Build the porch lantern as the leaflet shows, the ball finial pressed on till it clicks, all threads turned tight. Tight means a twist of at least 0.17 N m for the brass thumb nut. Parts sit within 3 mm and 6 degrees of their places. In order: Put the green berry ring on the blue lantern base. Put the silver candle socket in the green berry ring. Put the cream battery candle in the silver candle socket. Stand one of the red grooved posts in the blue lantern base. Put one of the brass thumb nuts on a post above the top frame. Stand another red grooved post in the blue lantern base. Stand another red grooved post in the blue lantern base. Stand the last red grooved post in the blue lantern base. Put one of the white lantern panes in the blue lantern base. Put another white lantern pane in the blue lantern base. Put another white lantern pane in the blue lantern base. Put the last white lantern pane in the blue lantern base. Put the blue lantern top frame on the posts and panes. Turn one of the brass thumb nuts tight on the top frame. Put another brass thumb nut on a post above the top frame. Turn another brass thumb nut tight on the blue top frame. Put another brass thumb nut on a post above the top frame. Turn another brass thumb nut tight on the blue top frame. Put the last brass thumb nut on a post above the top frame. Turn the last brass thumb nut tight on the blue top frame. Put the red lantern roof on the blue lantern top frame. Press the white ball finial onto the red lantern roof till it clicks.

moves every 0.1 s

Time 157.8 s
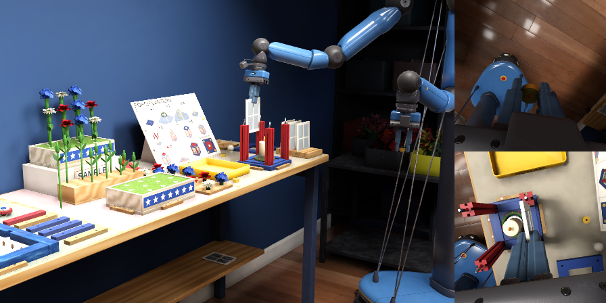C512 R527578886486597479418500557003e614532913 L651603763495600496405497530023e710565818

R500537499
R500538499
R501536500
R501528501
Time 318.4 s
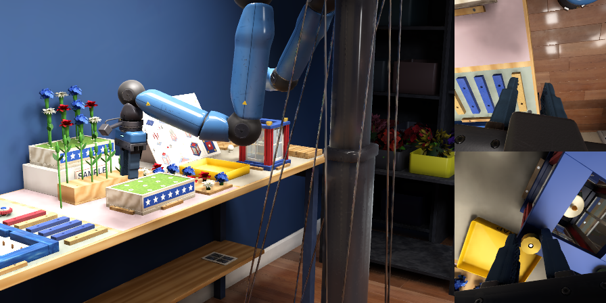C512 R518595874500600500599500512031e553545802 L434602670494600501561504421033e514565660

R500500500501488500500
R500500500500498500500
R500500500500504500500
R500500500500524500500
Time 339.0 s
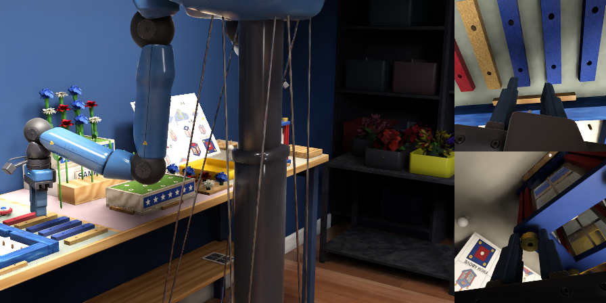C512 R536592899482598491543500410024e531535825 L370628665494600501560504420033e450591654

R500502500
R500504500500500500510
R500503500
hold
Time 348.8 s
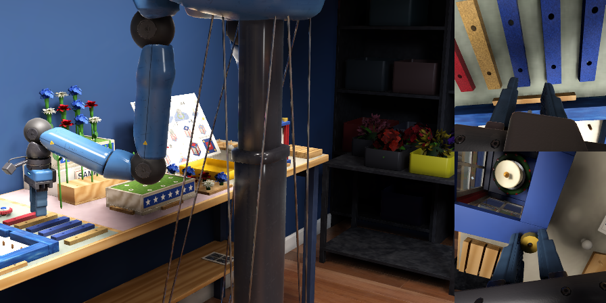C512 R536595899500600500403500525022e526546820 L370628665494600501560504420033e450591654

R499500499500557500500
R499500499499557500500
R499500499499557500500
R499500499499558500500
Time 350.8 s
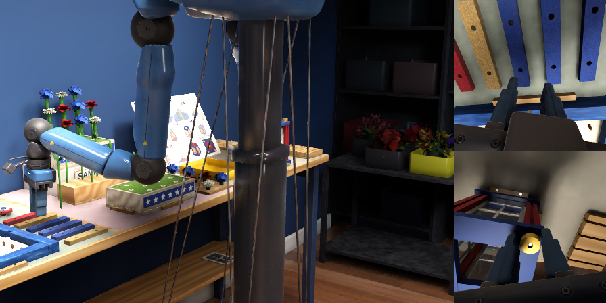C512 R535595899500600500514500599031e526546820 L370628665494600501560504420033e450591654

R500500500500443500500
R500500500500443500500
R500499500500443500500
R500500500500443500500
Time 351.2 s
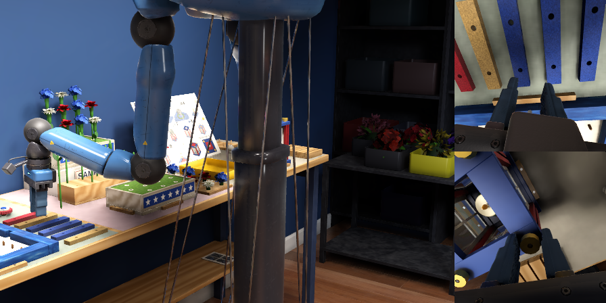C512 R536595899500600500434500575031e525546820 L370628665494600501560504420033e450591654

R500500500500443500500
R500500500500442501500
R500499500500442501500
R501499500500443500500
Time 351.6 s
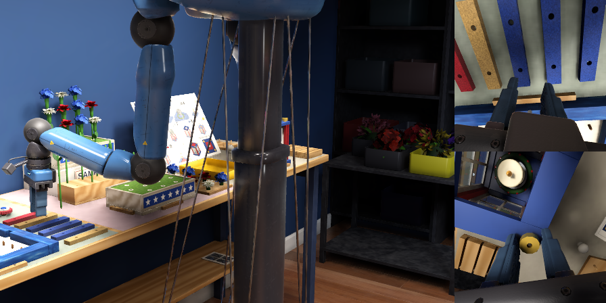C512 R535595899500600500400500507031e526546820 L370628665494600501560504420033e450591654

R500500499500443500500
R500500499500443500500
R500500500500443500500
R500499500500443500500
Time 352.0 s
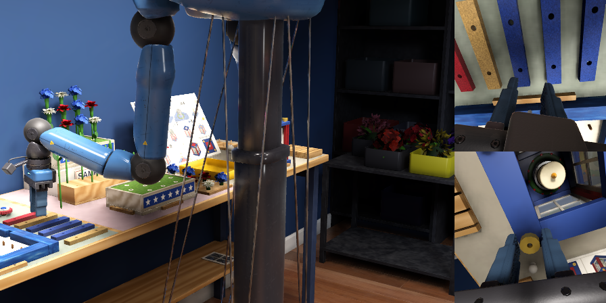C512 R536595899500600499438500421031e526546820 L370628665494600501560504420033e450591654

R500499500500443500500
R500500500500443501500
R500500500500443501500
R500500500500443500500
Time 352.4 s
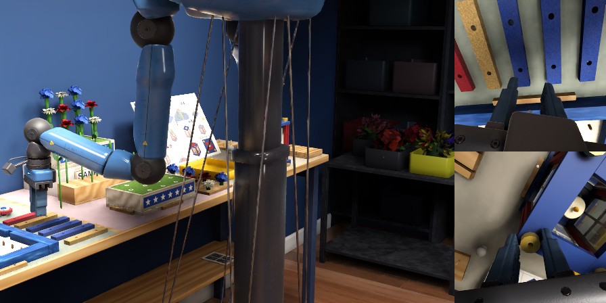C512 R536595899500600499520499402031e526546820 L370628665494600501560504420033e450591654

R500500500500443500500
R500500500500443500500
R500499499501447501469
R500499499500467501500
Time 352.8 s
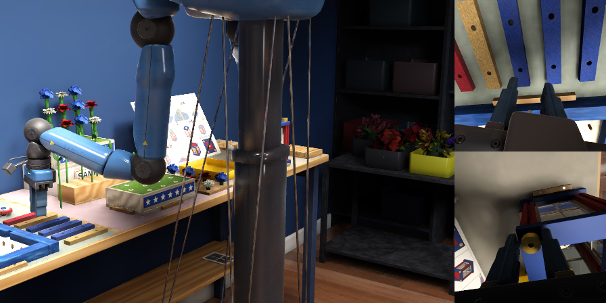C512 R535595899500600499582499443031e525546820 L370628665494600501560504420033e450591654

R501500500500489500500
hold
R500500500
R500500500500500500500
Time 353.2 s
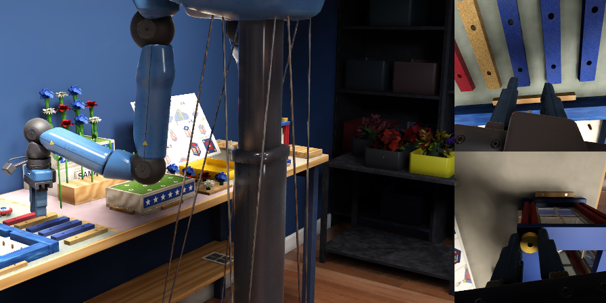C512 R536595899500600499591500459024e526546820 L370628665494600501560504420033e450591654

R500500500500504500500
R500500500500524500500
R500500500500546500500
R500500500500555499500
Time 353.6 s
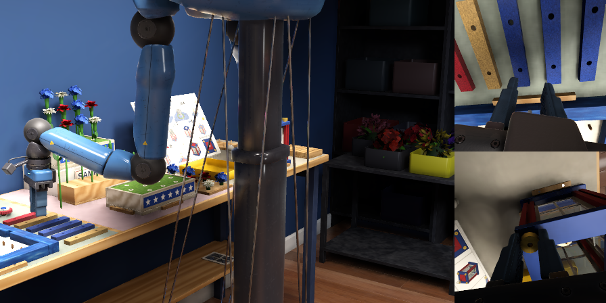C512 R536595899500600499571500429024e526546820 L370628665494600501560504420033e450591654

R500500500500557499500
R500500500500557499500
R500500500500557500500
R500500500500557500500
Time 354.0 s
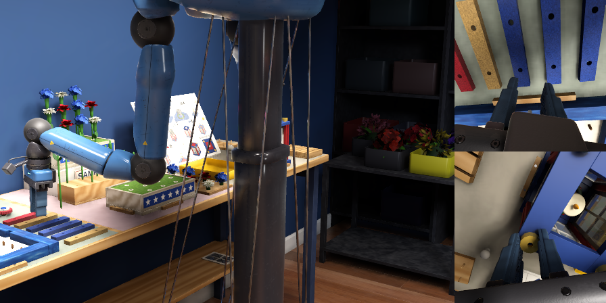C512 R535595899500600500492500400024e526546820 L370628665494600501560504420033e450591654

R500500500500557500500
R500500499499557500500
R500500499499558500500
R500500499499558500500
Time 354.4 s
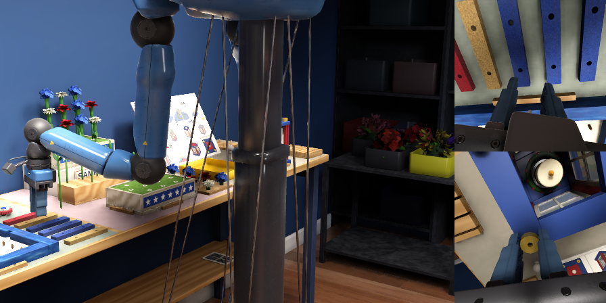C512 R536595899500600500419500442024e526546820 L370628665494600501560504420033e450591654

R500500499499557500500
R500500499500557500500
R500500499500557500500
R500500499499557500500
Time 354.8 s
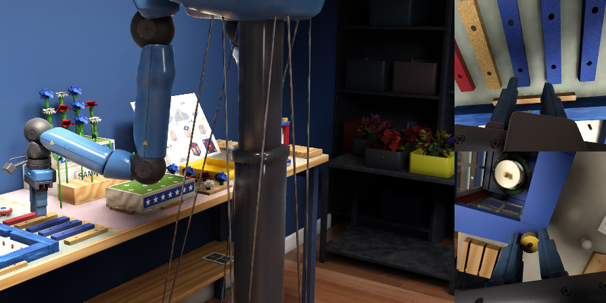C512 R536595899500600500403500525024e526546820 L370628665494600501560504420033e450591654

R500500499499557500500
R499500499499558499500
R499500499499558499500
R499500499500557500500
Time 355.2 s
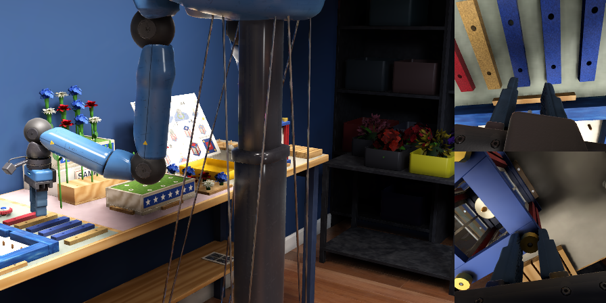C512 R536595899500600500457500590024e526546820 L371628665494600501560504420033e450591654

R499500499500557500500
R499500499500557500500
R499500500500557500500
R499500500499557500500
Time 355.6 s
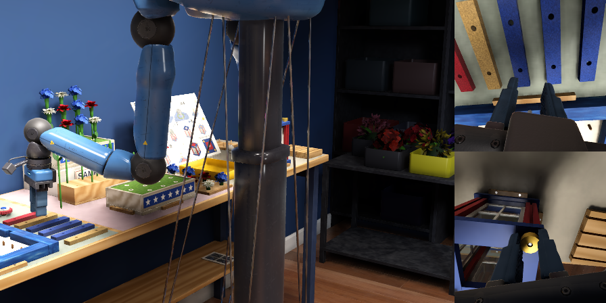C512 R536595899500600500541500591024e526547820 L371628665494600501560504420033e450591654

R499500500499553500500
R499500500500533500500
hold
R499500500500502500500
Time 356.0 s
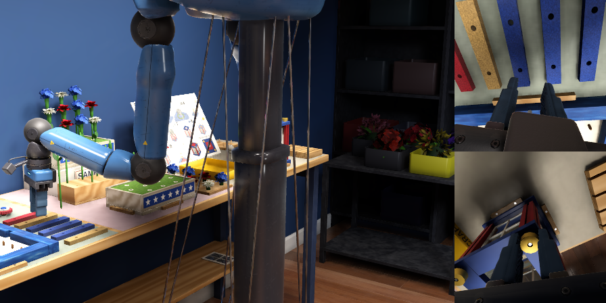C512 R536595899500600500581500559024e526546820 L371628665494600501560504420033e450591654

hold
hold
R499500500500499500510
R499500500500499500507
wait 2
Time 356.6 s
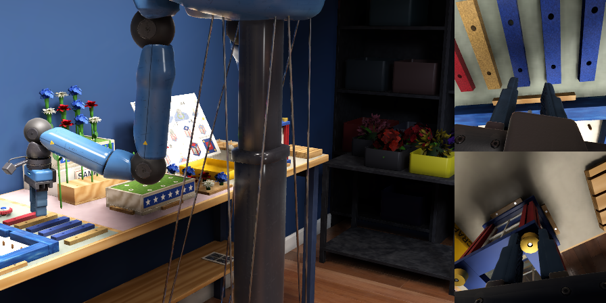C512 R536595899500600500581500559024e526546820 L371628665494600501560504420033e450591654

hold
hold
R501499500500496500500
R501499500500476500500
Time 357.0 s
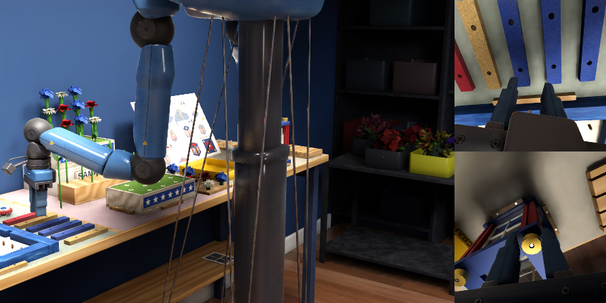C512 R535595899500600500580500560031e525546820 L370628665494600501560504420033e450591654

R501500500500454500500
R500500500500445500500
R500499500500443500500
R500499500500443501500
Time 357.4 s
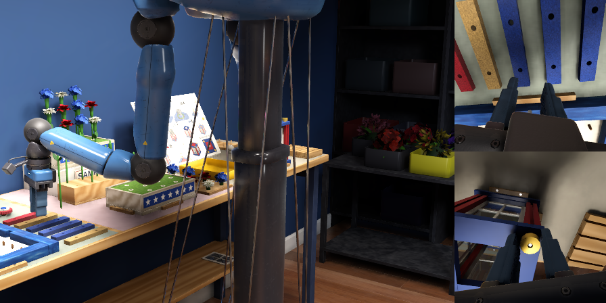C512 R536595899500600500514500599031e525546820 L370628665494600501560504420033e450591654

R500500499500443501500
R500500499500443500500
R500500500500443500500
R500500500500443500500
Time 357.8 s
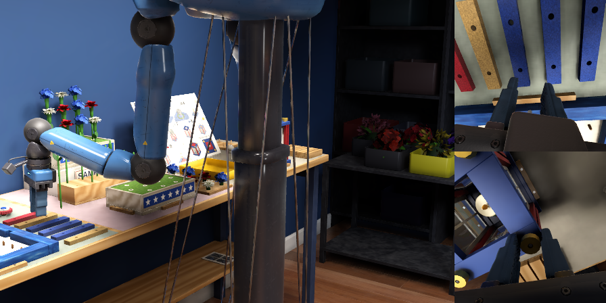C512 R535595899500600499434500575031e525546820 L370628665494600501560504420033e450591654

R500500500500443500500
R500500500500443500500
R500499500500443501500
R500499500500442501500
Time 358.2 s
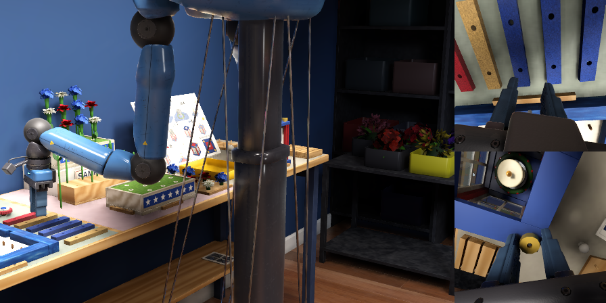C512 R535595899500600500400500497031e526546820 L370628665494600501560504420033e450591654

R501499500500443500500
R500500499500443500500
R500500499500443500500
R500500500500443500500
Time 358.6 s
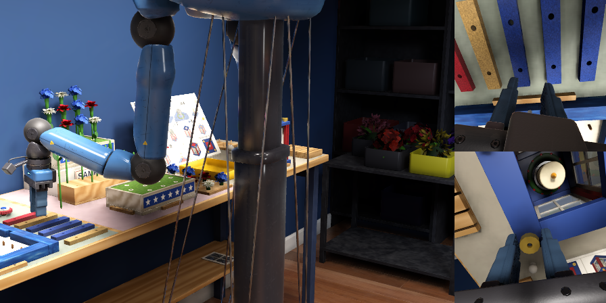C512 R536595899500600499438499422031e526546820 L370628665494600501560504420033e450591654

R500500500500443500500
R500500500500443501500
R500500500500443501500
R500499500501443500500
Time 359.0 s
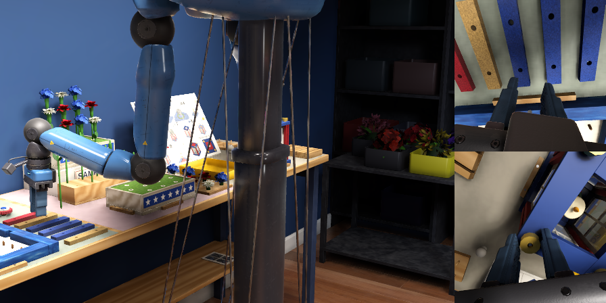C512 R536595899500600499509499400031e526546820 L370628665494600501560504420033e450591654

R500499500501443500500
R500500499500442500500
R500499500500447500469
R500500500500467500500
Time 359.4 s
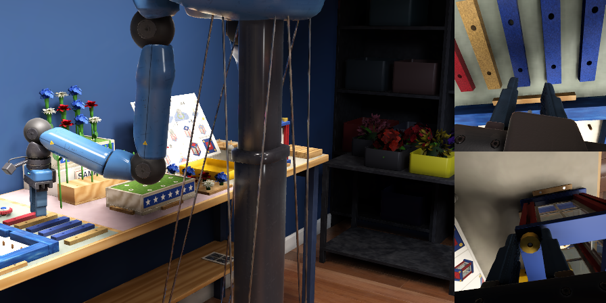C512 R536595899500600500587500450031e525546820 L370628665494600501560504420033e450591654

hold
hold
R500499500500500500500
hold
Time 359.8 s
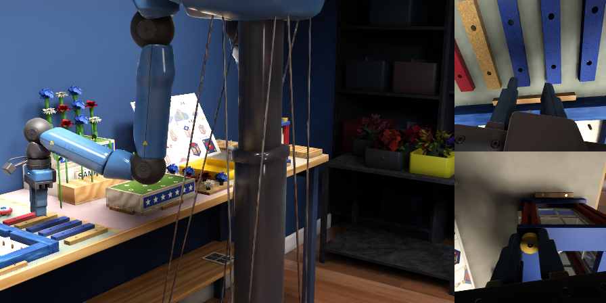C512 R536595899500600500591500459024e525546820 L370628665494600501560504420033e450591654

R500499500500504500500
R500499500500524500500
R500499500500546500500
R500499500500555500500
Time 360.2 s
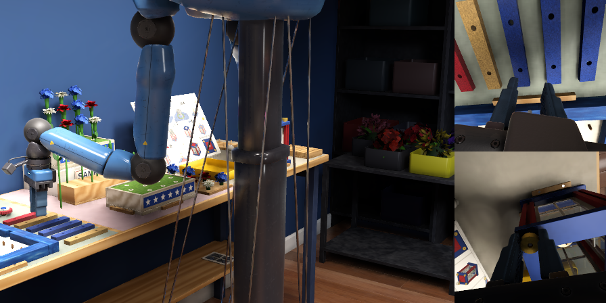C512 R536595899500600499578500438024e525546820 L370628665494600501560504420033e450591654

R500499500500557500500
R500499500500557500500
R500499500500557500500
R500499500500557500500
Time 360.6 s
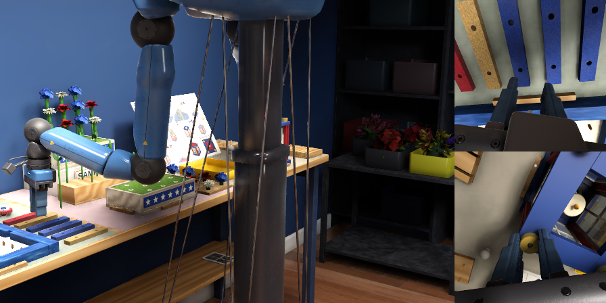C512 R536595899500600500492500400024e526546820 L370628665494600501560504420033e450591654

R500499500500557499500
R500499499499557499500
R500499499500557500500
R500499499500557500500
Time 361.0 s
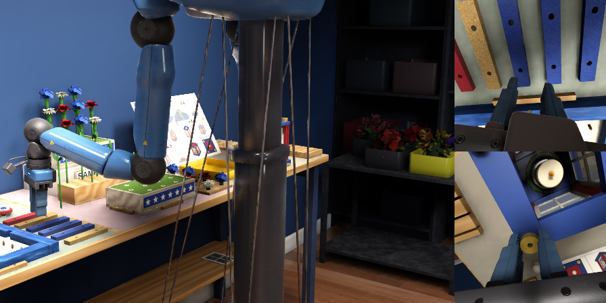C512 R536595899500600500419500442024e525546820 L370628665494600501560504420033e450591654

R500499499500558500500
R500499499500558500500
R500499499500557500500
R500499499500557500500
